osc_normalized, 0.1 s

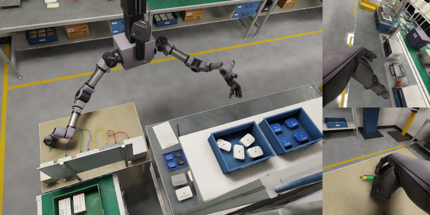R 339 -855 -2, 32 -25 -91, -83 -53 -15, 11, tips 16 28 109, 22 64 109, 5 44 74, -11 40 66, -27 38 60. L 710 500 335, 72 -33 -61, -10 -92 38, 96, tips 15 12 123, 26 -106 124, 5 -106 125, -16 -106 122, -40 -102 103. Base. Camera 1159 -500 1561, -42 31 -85, 47 88 9

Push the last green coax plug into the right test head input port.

[0.000, 0.000, 0.000, 0.000, 0.000, 0.000, 0.84, 0.000, 0.027, -0.001, 0.000, -0.008, 0.000, 0.000, 0.000, 0.000, 0.000, 0.000, 0.000, 0.000, 0.000, 0.000, 0.000, 0.000, 0.000, 0.000, 0.000, 0.000, -1.00, 0.000, 0.000, 0.000, 0.000, 0.000, 0.000, 0.000, 0.000, 0.000, 0.000, 0.000, 0.000, 0.000, 0.000, 0.000, 0.000, 0.000, 0.000]
